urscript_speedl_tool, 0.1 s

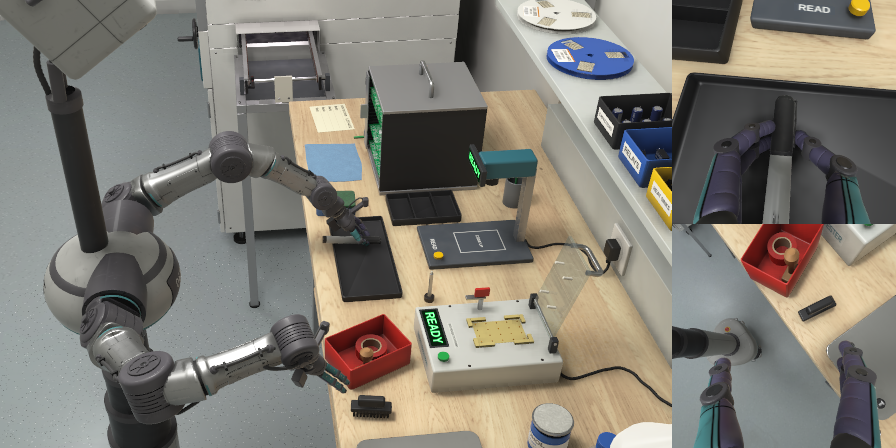R -22 1068 988, 19 89 41, 91 0 -42, 83, tips 0 -50 96, 8 49 97, -8 49 97. L 76 1200 1530, 59 80 7, 12 0 -99, 15, tips 0 13 96, 8 -13 97, -8 -13 97. Camera 2121, 0 60 80, 100 -1 0

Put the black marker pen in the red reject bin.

speedl(in_tool([0.000, 0.000, 0.000, 0.00, 0.00, 0.00]), a=5) # right
rq_move(0) # right
set_thumb([0.000, 0.000, 0.000]) # right
set_index([0.000, 0.000, 0.000]) # right
set_middle([0.000, 0.000, 0.000]) # right
speedl(in_tool([0.000, -0.001, -0.010, 0.00, 0.00, 0.00]), a=5) # left
rq_move(255) # left
set_thumb([0.000, 0.000, 0.000]) # left
set_index([0.000, 0.016, -0.008]) # left
set_middle([0.000, 0.012, -0.007]) # left
